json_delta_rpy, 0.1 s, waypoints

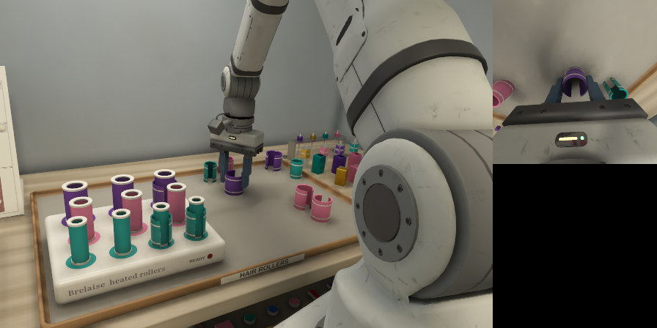R 584 -246 38, 1 -1 -100, 91 41 0, 44. Camera -19 276 376, 69 -63 -35, -66 -75 7

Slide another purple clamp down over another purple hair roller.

{"arm": {"position": {"x": 0.0, "y": -0.1, "z": 30.0}, "grip": 0.32}}
